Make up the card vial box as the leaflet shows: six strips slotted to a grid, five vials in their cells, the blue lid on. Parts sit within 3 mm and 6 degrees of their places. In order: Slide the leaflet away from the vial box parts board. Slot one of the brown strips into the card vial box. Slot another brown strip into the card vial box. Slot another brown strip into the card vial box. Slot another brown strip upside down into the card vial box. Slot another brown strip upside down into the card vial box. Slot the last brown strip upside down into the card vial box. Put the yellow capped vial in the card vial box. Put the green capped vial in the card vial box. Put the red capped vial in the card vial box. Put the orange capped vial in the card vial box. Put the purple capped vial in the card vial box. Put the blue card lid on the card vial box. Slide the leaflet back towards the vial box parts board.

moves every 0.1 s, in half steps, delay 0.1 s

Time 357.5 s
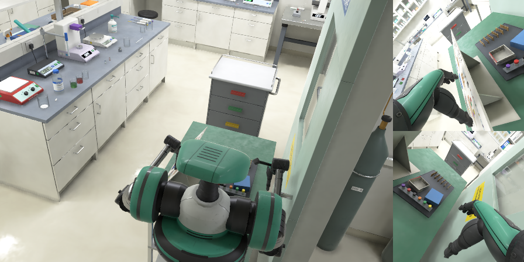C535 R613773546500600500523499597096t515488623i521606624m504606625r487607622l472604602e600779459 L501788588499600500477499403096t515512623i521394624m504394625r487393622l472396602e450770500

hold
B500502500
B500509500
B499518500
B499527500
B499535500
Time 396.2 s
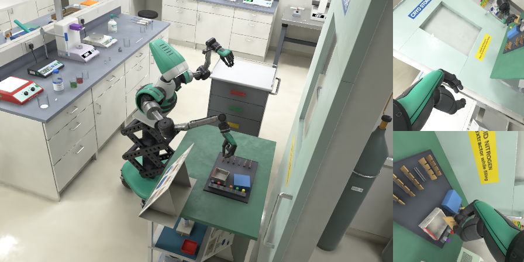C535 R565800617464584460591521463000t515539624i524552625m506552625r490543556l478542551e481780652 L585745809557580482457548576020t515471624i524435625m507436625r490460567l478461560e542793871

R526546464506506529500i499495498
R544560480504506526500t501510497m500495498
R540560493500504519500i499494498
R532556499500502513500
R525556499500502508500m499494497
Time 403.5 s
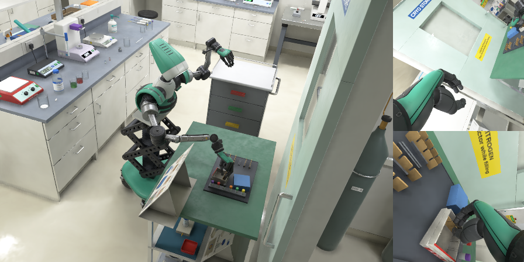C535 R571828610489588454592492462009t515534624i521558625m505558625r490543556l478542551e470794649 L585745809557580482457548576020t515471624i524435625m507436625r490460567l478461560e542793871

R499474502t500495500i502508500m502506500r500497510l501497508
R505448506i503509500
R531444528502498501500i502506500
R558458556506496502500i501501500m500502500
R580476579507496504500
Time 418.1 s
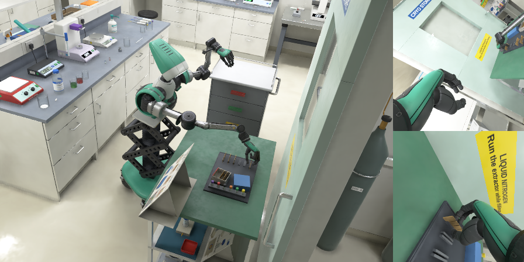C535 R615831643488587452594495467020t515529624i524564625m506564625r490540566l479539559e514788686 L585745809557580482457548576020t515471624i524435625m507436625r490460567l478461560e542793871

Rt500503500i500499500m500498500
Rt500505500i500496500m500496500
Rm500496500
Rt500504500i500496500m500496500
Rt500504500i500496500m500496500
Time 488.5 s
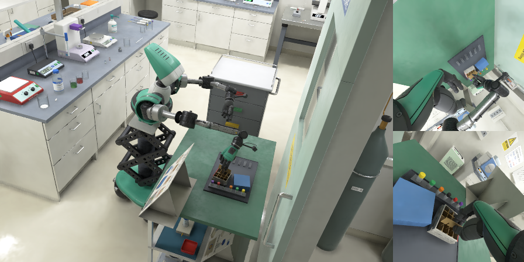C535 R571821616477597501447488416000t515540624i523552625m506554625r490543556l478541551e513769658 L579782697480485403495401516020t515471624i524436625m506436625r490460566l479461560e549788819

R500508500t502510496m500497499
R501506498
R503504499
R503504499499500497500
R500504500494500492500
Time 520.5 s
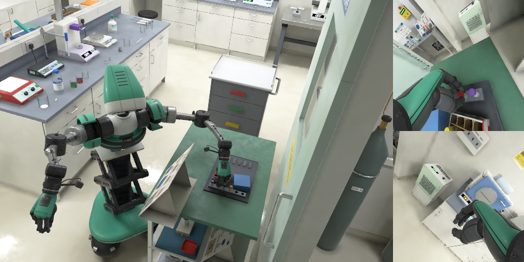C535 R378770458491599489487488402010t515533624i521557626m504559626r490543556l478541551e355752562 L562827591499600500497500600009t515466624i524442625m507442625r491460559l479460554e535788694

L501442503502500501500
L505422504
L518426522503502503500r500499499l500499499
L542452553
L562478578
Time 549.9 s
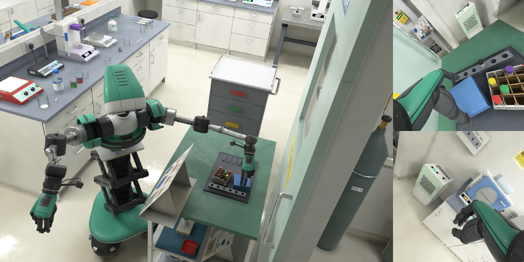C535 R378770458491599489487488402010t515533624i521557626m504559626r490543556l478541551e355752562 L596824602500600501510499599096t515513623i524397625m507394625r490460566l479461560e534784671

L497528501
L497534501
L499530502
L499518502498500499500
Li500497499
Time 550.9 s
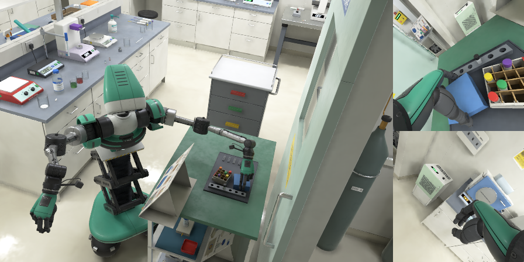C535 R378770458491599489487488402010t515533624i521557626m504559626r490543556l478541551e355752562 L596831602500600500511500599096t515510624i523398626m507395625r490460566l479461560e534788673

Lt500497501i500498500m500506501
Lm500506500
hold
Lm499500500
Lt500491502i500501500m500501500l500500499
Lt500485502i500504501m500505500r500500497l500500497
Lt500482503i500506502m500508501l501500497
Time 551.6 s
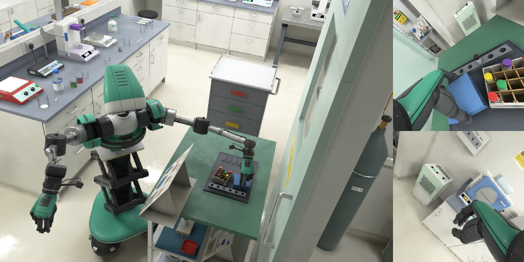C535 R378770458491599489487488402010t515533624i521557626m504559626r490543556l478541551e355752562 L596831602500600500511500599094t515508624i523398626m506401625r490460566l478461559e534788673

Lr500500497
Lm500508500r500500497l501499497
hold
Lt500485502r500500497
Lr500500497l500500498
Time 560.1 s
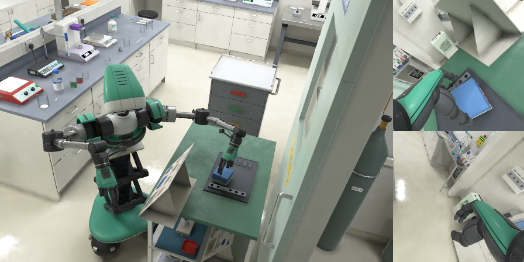C535 R438765502505600497551495414026t515526624i524567626m507567626r490540566l479539559e355748564 L569814612498600501549500587096t515512623i524399626m507394625r490460566l478461559e535785695

R604490578506466494500 L500476500
R606492577506464494500 L499476502
R604492576506466494500e561490500 L500478500
R604492576506466495500 L500482500
R604490576504466495500 L500484500
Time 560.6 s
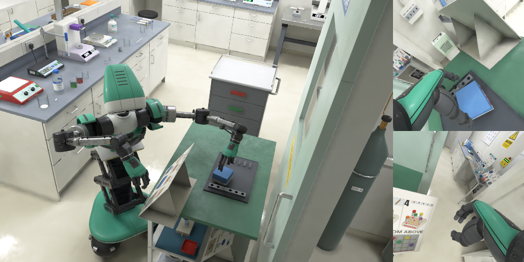C535 R466763523510599505575496434026t515526624i524567626m507567626r490540566l479539559e371746564 L569808612498600501549500587096t515512623i524399626m507394625r490460566l479461559e536784693

R604494576506466494500 L500484500
R595506571506470494500e567504508 L500486500
R582520561504474495500 L500488500
R556530542501484496500 L497488501
R530540524501492498500 L497490501
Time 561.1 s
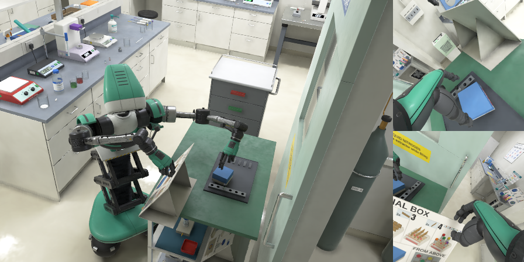C535 R491764541511599511590495456026t515526624i524567626m507567626r490540566l479539559e387748565 L569804612498600501549500587096t515512623i524398626m507394625r490460566l479461559e536782692

R510528509
hold
R498500499501500498500
hold
hold
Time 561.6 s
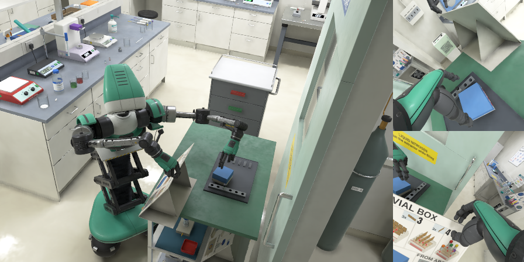C535 R493769543512599512590494458026t515526624i524567626m507567626r490540566l479539559e387749565 L569803612498600501549500587096t515512623i524398626m507394625r490460566l479461559e536782692

hold
hold
hold
L499500502
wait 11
Li500496499
hold
hold
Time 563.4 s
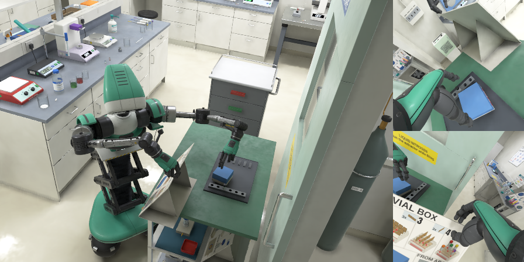C535 R493769543512599512590494458026t515526624i524567626m507567626r490540566l479539559e387749565 L569804612498600501549500587096t515512623i524396625m507394625r490460566l479461559e536782692

R504512501501500503500
R508526500503500503500
R513532500
R511532499504500501500
R506516502502500501500 L500498500
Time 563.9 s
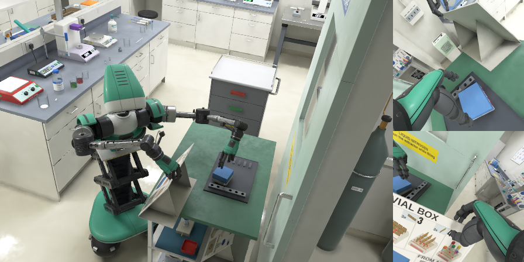C535 R495774543510599513591496458026t515526624i524567626m507567626r490540566l479539559e389752564 L569804612498600501549500587096t515512623i524394624m507394625r490460566l479461559e536782692

hold
R499498502
hold
Rt500501500i500499500m500499500
Rt500506500i500494500m500494500
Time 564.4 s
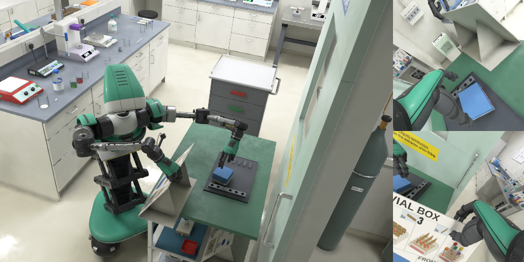C535 R495776543510598514591497458026t515526624i524567626m507567626r490540566l479539559e389752564 L569803612498600501549500587096t515512623i524394624m507394625r490460566l479461559e536782692

hold
Rt500505500i500494500m500494500
Rt500504500i500494500m500494500
Rt500504500i500494500m500494500
Rt500504500i500494500m500494500
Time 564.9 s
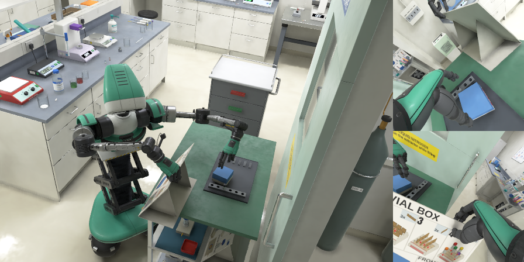C535 R495776543510598514591497458009t515534624i524558626m507557626r490540566l479539559e389752564 L569803612498600501549500587096t515512623i524394624m507394625r490460566l479461559e536782692

Rt500505500i500494500m500494500
Rt500505500i500494500m500495500
Rt501507498i499495498m499496498
Rt502520491i497489494m499491494r500501498l500500498
Rt504532484i495483491m498487491r500500497
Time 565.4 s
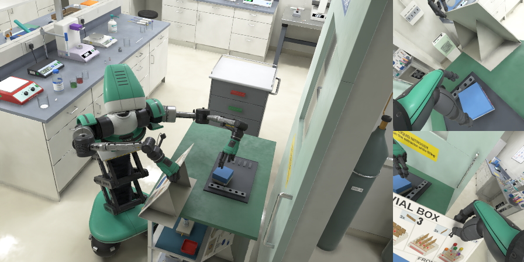C535 R495776543510599514591497458001t515537624i524553625m506552625r490540565l479539559e389752564 L569804612498600501549500587096t515512623i524394624m507394625r490460566l479461559e536782692

Rt505533483m499486491r500500497l501500497
Rt504532484i495484493m497485491r500500497
Rr500500497l501501498
Rm500484490r500500497l500500498
Rm499485491r500500497l500500498
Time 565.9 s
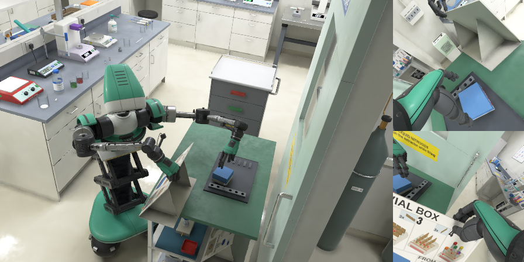C535 R495776543510598514591497458000t516538624i528552625m506552625r490540561l479540555e389752564 L569803612498600501549500587096t515512623i524394624m507394625r490460566l479461559e536782692

hold
Rr500501497l500501498
R504496520499502497500
R511494545499504497500e496480507
R519494575498506499500i491484492r500501499l500501498
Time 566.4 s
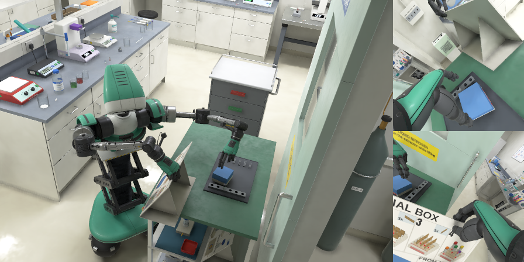C535 R496775547510598514590497456000t516539624i528551625m507552625r490541557l478541553e389750565 L569803612498600501549500587096t515512623i524394624m507394625r490460566l479461559e536782692

R525494596500506500500
R535498603501506498500
R544498602t506532484m498483490r499502499e533474527
R550500595499502497500
R550502589m498481489
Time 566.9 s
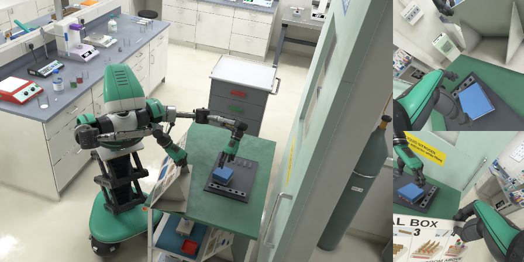C535 R506775572510599513588497453000t513539623i527549624m506554626r490543556l478541551e396744571 L569804612498600501549500587096t515512623i524394624m507394625r490460566l479461559e536782692

R540504575501502498500
R526504556t509531484i492486493m499480488
R513502533
hold
hold
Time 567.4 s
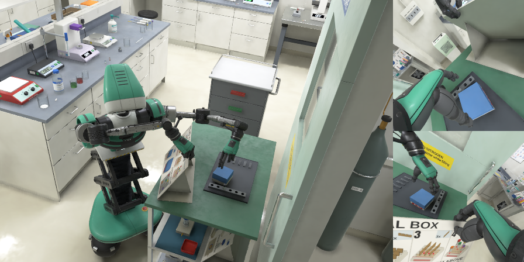C535 R513776585510599513588497452000t512540623i525550625m506554626r490543556l478541551e403742576 L569804612498600501549500587096t515512623i524394624m507394625r490460566l479461559e536782692

Rt511530485m498479487
hold
hold
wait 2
Rt512530484i495484492
hold
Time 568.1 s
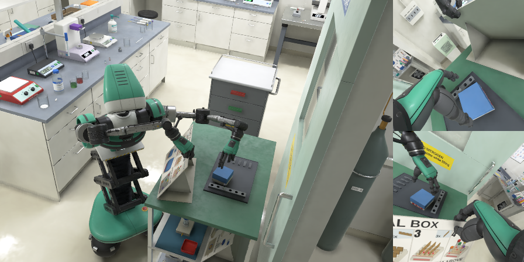C535 R513776585511599513588497452000t512540623i524551625m507554626r490543556l478541551e403742576 L569803612498600501549500587096t515512623i524394624m507394625r490460566l479461559e536782692

hold
hold
hold
R501498503500516500500e503482516
R501498504500532500500t513530484i497484492m497479486
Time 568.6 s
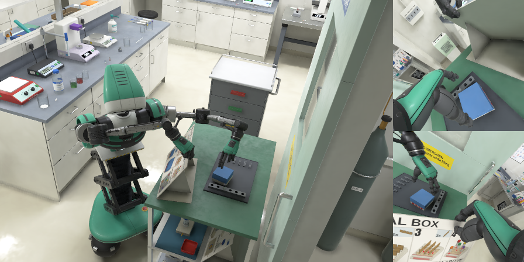C535 R513776585511599513587497451000t512540623i522551625m507554626r490543556l478541551e403741577 L569804612498600501549500587096t515512623i524394624m507394625r490460566l479461559e536782692

R502498507499538497500
R501498504499536497500
R499500502501522498500
Rt514530484
R501500498498502499500
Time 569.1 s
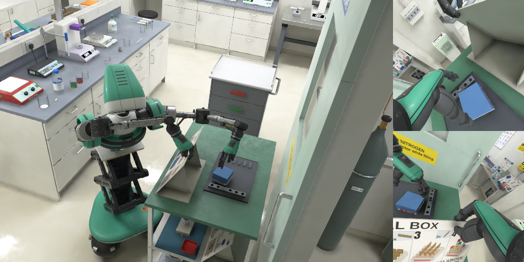C535 R513776586514598511572497431000t512540623i525550624m507554626r490543556l478541551e405737581 L569803612498600501549500587096t515512623i524394624m507394625r490460566l479461559e536782692

hold
hold
hold
Rt514530484i494484492m497478485
Rt511523490i495488495m498483490
Rt504508498i498496499m499494497
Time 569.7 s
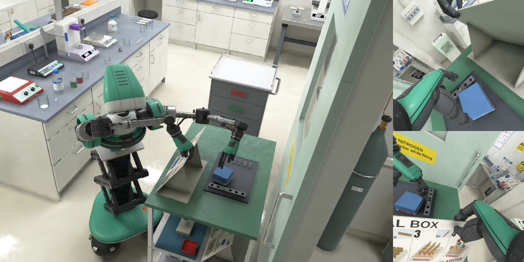C535 R513776585513599510572497430000t513540623i525550624m507554626r490543556l478541551e405737582 L569803612498600501549500587096t515512623i524394624m507394625r490460566l479461559e536782692

Rt500499500i501500500m499500500
Rt501499500i501500499m500501500
Rt501499499i501501499m500502499
Rt501498499i500502499m500502499
Rt502495500i501507500m500507499r500499501l500499501
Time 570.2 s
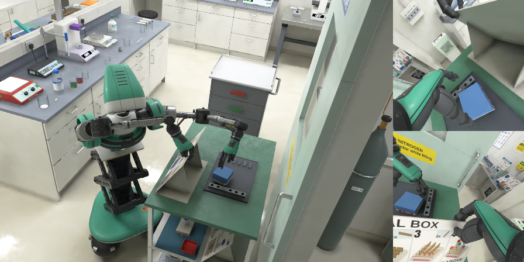C535 R513776585514599510572497430003t512537623i525553625m507557626r490543556l478541551e405737582 L569803612498600501549500587096t515512623i524394624m507394625r490460566l479461559e536782692

Rt503487501i500514501m500513499r500499502
Rm500510499r500498506l501498505
Rt501494502i499508501m500505500r500499504l501499504
Rt500500501r500499507
Ri499501500m500499500l500500502
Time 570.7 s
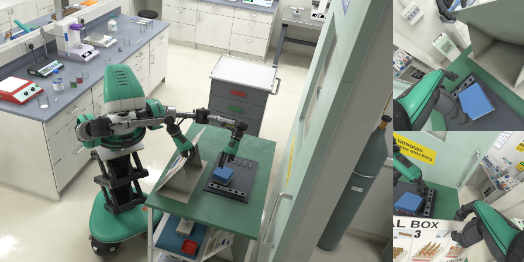C535 R513776585514599510572497430028t514525625i524567626m507568626r490541562l478540555e405737582 L569803612498600501549500587096t515512623i524394624m507394625r490460566l479461559e536782692

Rr500499503
Rr500500502l500500502
hold
Rl501500502
R501496503 L499496502
R511482505t501500500 L503484509
R520464510l500500501 L509468518
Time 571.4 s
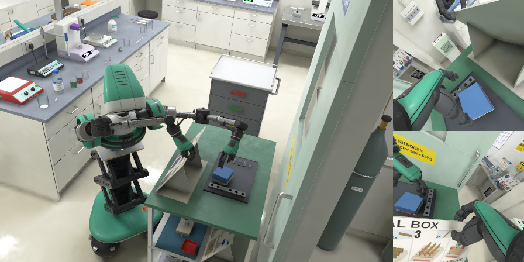C535 R514775585514599510572497430026t514527624i524567625m507568625r490540566l479539559e405737582 L569803613498600501549500587096t515512623i524394624m507394625r490460566l479461559e536782692

R518444516 L516456524
R510432522e521498521 L517452526
R502440520e512498516 L514458523
R498456514e506494514 L509468518
R498476508e501492511 L504482508
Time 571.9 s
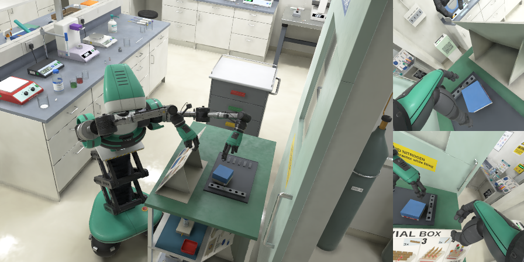C535 R516760590514599510572497430026t515527625i524567625m507568625r490540566l478539559e410736588 L573792619498600501549500587096t515512623i524394624m507394625r490460566l479461559e536778691

L501492503
hold
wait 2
R497498501
hold
hold
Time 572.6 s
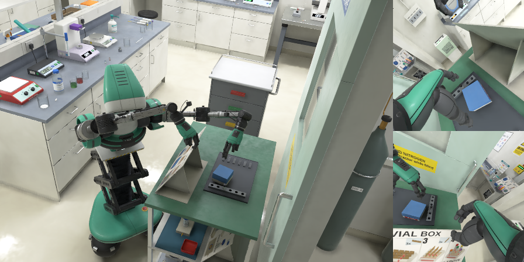C535 R516759590514599510572497430026t515527625i524567625m507568625r490540566l478539559e410735588 L573791619498600501549500587096t515512623i524394624m507394625r490460566l479461559e536778690

hold
hold
hold
hold
hold
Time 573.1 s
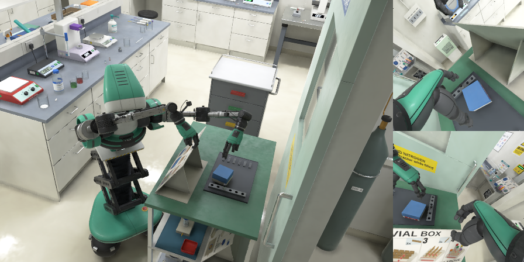C535 R516759590514599510572497430026t515527625i524567625m507568625r490540566l478539559e410735588 L573791619498600501549500587096t515512623i524394624m507394625r490460566l479461559e536778690

hold
hold
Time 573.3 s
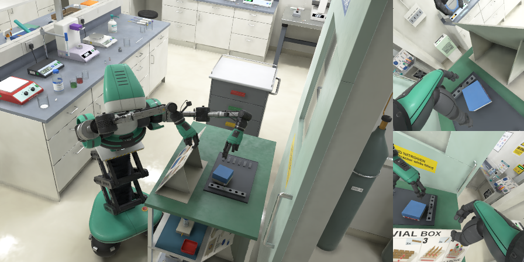C535 R516759590514599510572497430026t515527625i524567625m507568625r490540566l478539559e410735588 L573791619498600501549500587096t515512623i524394624m507394625r490460566l479461559e536778690

hold
hold
hold
hold
hold
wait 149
done
